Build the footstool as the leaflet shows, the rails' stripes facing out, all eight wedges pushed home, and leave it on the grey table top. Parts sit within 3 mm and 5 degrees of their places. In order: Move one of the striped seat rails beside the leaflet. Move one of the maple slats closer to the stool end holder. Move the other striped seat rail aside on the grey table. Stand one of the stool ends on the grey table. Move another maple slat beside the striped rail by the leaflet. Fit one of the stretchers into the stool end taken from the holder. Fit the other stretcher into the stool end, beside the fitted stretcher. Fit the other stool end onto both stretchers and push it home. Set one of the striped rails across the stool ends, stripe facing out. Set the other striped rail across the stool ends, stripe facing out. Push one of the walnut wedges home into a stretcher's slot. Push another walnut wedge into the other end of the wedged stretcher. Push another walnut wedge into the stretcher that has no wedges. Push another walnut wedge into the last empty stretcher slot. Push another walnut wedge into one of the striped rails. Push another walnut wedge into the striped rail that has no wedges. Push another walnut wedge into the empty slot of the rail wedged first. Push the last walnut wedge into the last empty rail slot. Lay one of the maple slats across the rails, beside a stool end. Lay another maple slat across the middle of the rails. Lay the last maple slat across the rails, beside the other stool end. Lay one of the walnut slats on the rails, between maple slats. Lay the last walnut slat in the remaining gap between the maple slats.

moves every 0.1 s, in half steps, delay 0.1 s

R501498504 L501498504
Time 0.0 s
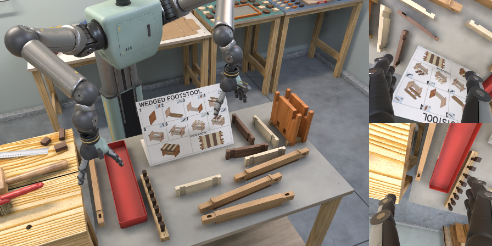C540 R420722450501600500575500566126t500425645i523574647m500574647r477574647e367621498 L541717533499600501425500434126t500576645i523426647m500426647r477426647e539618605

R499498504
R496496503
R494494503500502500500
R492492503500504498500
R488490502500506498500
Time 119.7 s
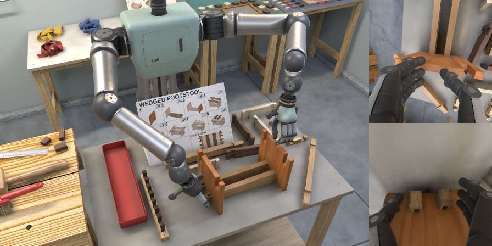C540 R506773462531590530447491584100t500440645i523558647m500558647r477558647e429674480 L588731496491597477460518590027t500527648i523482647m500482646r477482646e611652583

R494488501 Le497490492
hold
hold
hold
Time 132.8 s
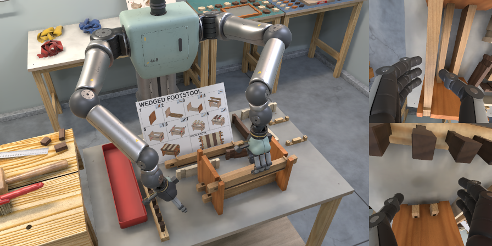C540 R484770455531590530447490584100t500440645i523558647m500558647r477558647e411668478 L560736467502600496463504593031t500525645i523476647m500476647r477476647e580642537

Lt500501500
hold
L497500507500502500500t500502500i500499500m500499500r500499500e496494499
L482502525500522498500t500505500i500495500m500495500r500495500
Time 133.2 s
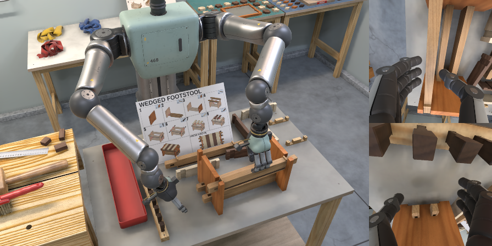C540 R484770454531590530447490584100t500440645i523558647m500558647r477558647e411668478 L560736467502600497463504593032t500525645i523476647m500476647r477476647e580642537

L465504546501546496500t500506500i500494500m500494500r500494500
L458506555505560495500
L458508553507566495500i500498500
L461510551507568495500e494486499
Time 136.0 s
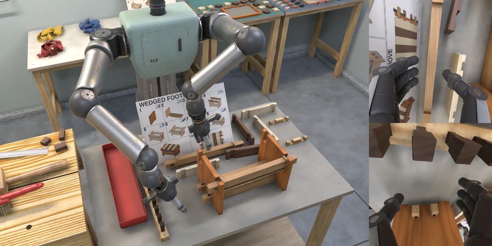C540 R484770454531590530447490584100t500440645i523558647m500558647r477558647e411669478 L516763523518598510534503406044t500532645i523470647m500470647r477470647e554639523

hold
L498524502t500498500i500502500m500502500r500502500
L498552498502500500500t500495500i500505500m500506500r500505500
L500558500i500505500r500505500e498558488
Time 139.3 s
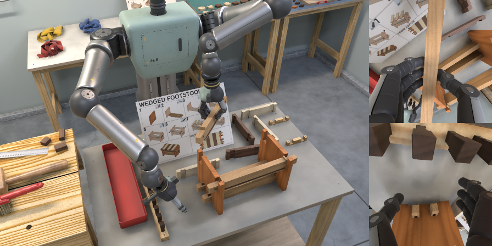C540 R484770455531590530447490584100t500440645i523558647m500558647r477558647e411668478 L523716517504600499596496474016t500517644i523483646m500484647r477484646e580617549

L519418489496430515500e526472561
L519420489500432514500e515466558
L520422489502432512500e511476547
L522424486504430512500e509478543
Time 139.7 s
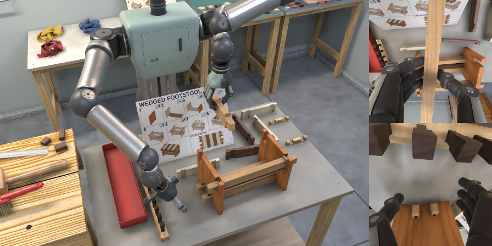C540 R484770455531590530447490584100t500440645i523558647m500558647r477558647e411669478 L528697514494600497594507532016t500517644i523483646m500484647r477484646e587610565

L525428482506432513500e502474540
L532440475506432513500
L540456469508430513500
L544498469510432513500
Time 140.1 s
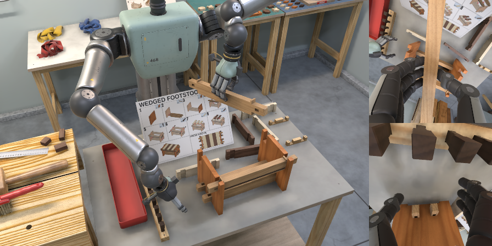C540 R484770455531590530447490584100t500440645i523558647m500558647r477558647e411669478 L535684508486599497565512575016t500517644i523483646m500484647r477484646e589608572

L542538471512432510500
L533566477514432510500
L522576482514434510500
L516586487514432510500
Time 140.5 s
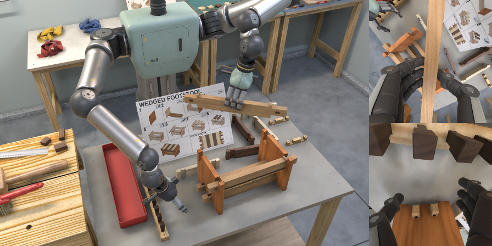C540 R484770454531590530447490584100t500440645i523558647m500558647r477558647e411669478 L542695503480598499524506597016t500517644i523483646m500484647r477484646e593615569

L515590490514434510500
L513594492516438510500e517558481
L511588492513448506500e511548482
L505576495509462505500e510544484
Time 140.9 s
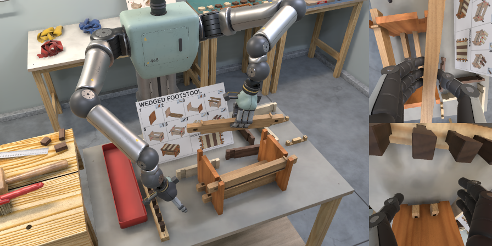C540 R484770454531590530447490584100t500440645i523558647m500558647r477558647e411669478 L545715500474597500477494597016t500517644i523483646m500484647r477484646e599629565

L502558500505476503500e506536487
L500530502502488502500
hold
hold
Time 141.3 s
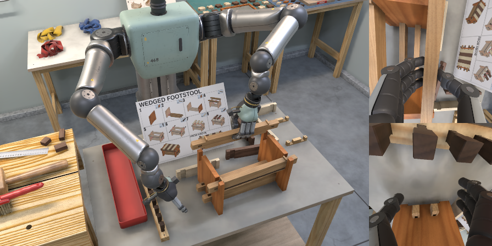C540 R484770454531590530447490584100t500440645i523558647m500558647r477558647e411668478 L546726499472596499462490592016t500517644i523483646m500484647r477484646e600636564

L496496503
hold
hold
L498508502
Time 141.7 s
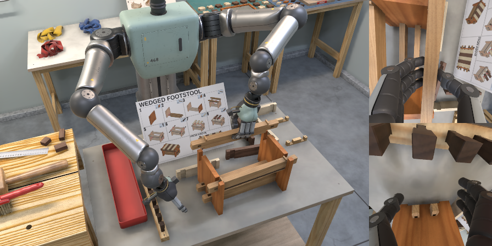C540 R484770454531590530447490584100t500440645i523558647m500558647r477558647e411668478 L546726499472596499462490592016t500517644i523483646m500484647r477483646e600636563

L498516502502500500500
L498520502
L500518502
L503514506
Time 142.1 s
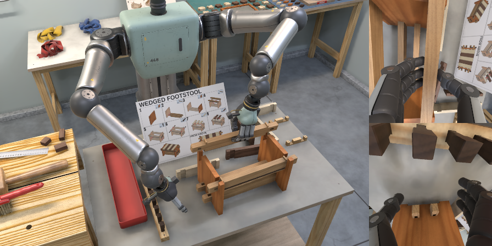C540 R484770454531590530447490584100t500440645i523558647m500558647r477558647e411668478 L546730499473596500462489592016t500517644i523483646m500484647r477484646e600638562

L505508505501500496500
L503508504501500494500
L498512502503500493500
L496514503
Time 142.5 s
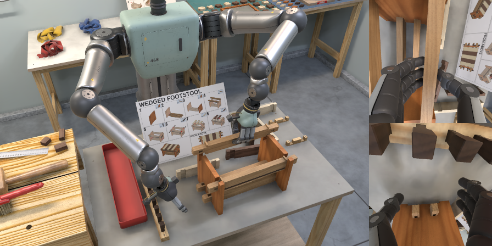C540 R484770455531590530447490584100t500440645i523558647m500558647r477558647e411668478 L547733500475597501462489592016t500517644i523483646m500484647r477483646e600639561

R498498502 L496514501500500498500
L498508498498500498500
L500502498495500497500
L498500500491500495500
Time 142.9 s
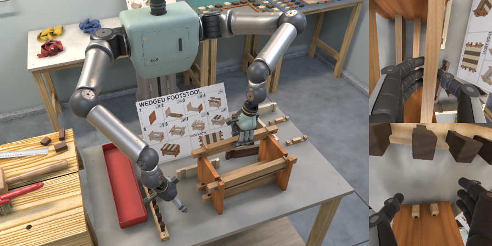C540 R484770454531590530447490584100t500440645i523558647m500558647r477558647e411668478 L546736499477597501462490592016t500517644i523483646m500484647r477484646e599640559

L498500500487500496500
L498506502485500494500
L499512504485500494500e506502511
L496518503489500498500
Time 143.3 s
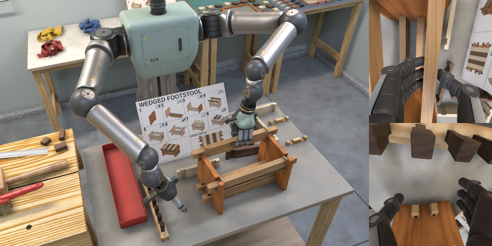C540 R484770455531590530447490584100t500440645i523558647m500558647r477558647e411669478 L546738500481598491462501592016t500517644i523484646m500484647r477484646e601641562

L494520503494500501500
L496512503
L498502502
hold
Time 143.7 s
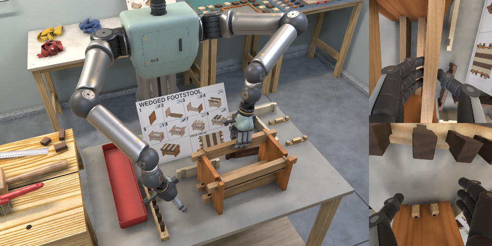C540 R484770454531590530447490584100t500440645i523558647m500558647r477558647e411669478 L546741500481597489462503592016t500517644i523483646m500484647r477484646e602642563

Lt500478490m500516494r500512496
L498500502
L498508502498500502500
L498516502499500504500
L503512504
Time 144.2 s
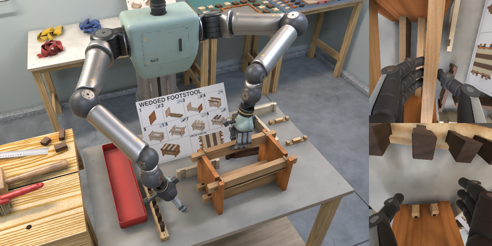C540 R484770454531590530447490584100t500440645i523558647m500558647r477558647e411669478 L546743500479597488461503592016t500517644i523484646m500484647r477484646e602644563

L507504505
L503504504501500496500
L498508502503500493500
L494512501501500494500
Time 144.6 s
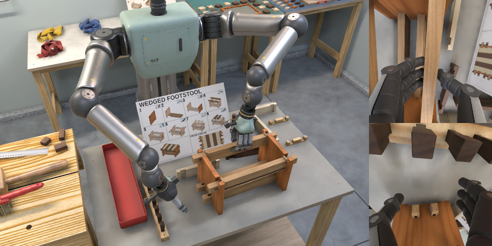C540 R484770455531590530447490584100t500440645i523558647m500558647r477558647e411669478 L547745500480597489461503592016t500518644i523484646m500484647r477484646e602645563

L494514501
L496508501500500500500
hold
Lt500479491i500512496m500515494r500511496
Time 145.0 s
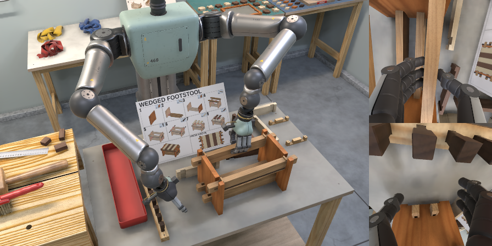C540 R484770455531590530447490584100t500440645i523558647m500558647r477558647e411669478 L546747500482598489461503592016t500518644i523484646m500484647r477484646e601646561

hold
L498500502t500484493i500509497m500511495r500509497
L498498502t500494498i500503499m500504499r500503499
L498496500t500501500i500499500m500499500r500499500
hold
Li500499500m500499500r500499500
Lt500500499i500499500m500499500r500499500
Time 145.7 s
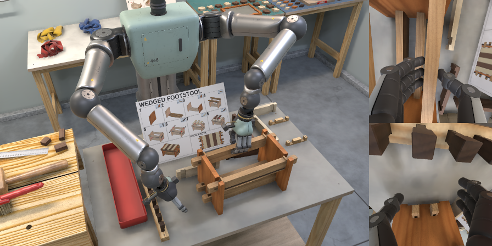C540 R484770455531590530447490584100t500440645i523558647m500558647r477558647e411669478 L546747500482598489461503592020t500520645i523482646m500482647r477482647e601646560

L498494502t500502500i500497500m500497500r500497500
L498474502t500507500i500494500m500493500r500494500
L500452502t500508500r500494500e499474508
L498442502t500505500i500496500e500468510
L499446504t500502500e497474507
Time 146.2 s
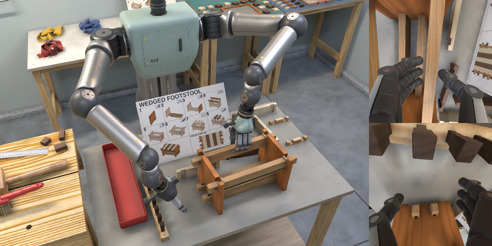C540 R484770454531590530447490584100t500440645i523558647m500558647r477558647e411669478 L546742499482598489461503592030t500525645i523477646m500477647r477477647e601643562

L498468502e498486502
Le497496496
hold
L498498502
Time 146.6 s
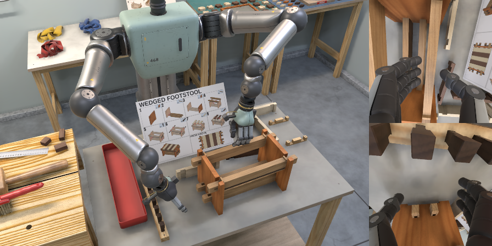C540 R484770455531590530447490584100t500440645i523558647m500558647r477558647e411669478 L546735500482598489461503592034t500527645i523476646m500475647r477475647e601639563

L499496506t500502500i500497500m500498500r500498500
L508490527499504496500
L520484551500508490500i500498500
L530478572501514484500
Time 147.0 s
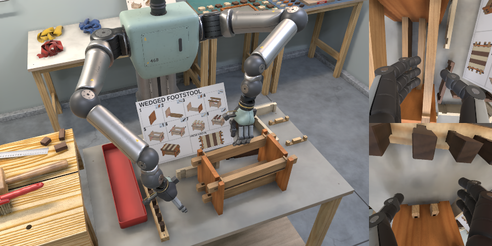C540 R484770454531590530447490584100t500440645i523558647m500558647r477558647e411668478 L547734502483598489463504593037t500528645i523474647m500474647r477474647e602639565

L534476586503518479500
L534484586505518479500e510482539
L533496578505514481500e507488533
L520518551504510487500
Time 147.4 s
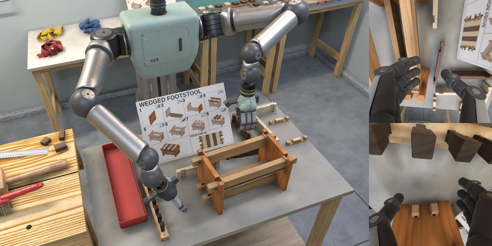C540 R484770455531590530447490584100t500440645i523558647m500558647r477558647e411669478 L555730521496600492476507597038t500529645i523473647m500473647r477473647e606635577

L508532527503506491500
L504524510
hold
hold
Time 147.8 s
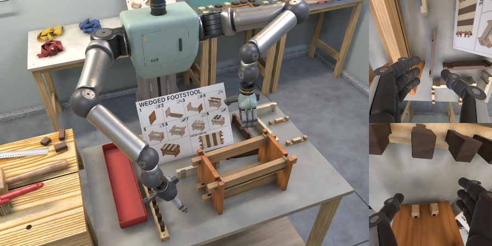C540 R484770455531590530447490584100t500440645i523558647m500558647r477558647e411669478 L558735526501600494480507598038t500529645i523473647m500473647r477473647e606637577

L496498503
L496504503
L496530501
L494562501
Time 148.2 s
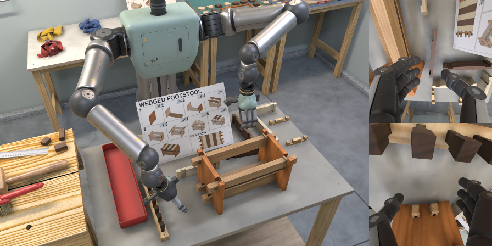C540 R484770455531590530447490584100t500440645i523558647m500558647r477558647e411669478 L558736526501600494480506598038t500529645i523473647m500473647r477473647e606637577

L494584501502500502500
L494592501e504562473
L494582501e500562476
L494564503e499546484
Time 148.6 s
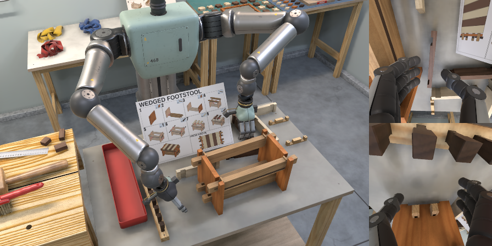C540 R484770454531590530447490584100t500440645i523558647m500558647r477558647e411668478 L557752526501600495479505598038t500529645i523473647m500473647r477473647e606647571

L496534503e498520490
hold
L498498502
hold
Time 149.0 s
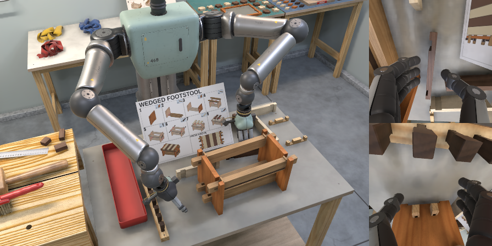C540 R484770454531590530447490584100t500440645i523558647m500558647r477558647e411668478 L556761526501600495480505598038t500529645i523473647m500473647r477473647e606652569

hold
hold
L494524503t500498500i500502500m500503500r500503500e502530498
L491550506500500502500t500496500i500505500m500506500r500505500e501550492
